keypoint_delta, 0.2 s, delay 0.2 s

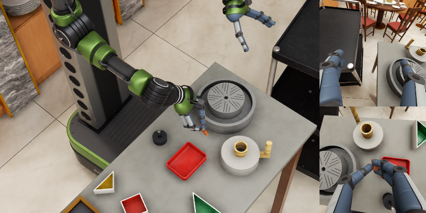R 40 1488 931, 44 86 -26, -51 0 -86, 0, tips 0 -8 145, 12 7 146, -12 9 147. L 251 1414 1242, 63 52 -57, -65 -3 -76, 126, tips 0 75 145, 12 -74 147, -12 -74 147. Base. Camera 1624, -5 83 56, 100 6 0

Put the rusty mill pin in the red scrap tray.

R460543443493498478487497482t500504498i500497499m500496498 L500500500 B500500500
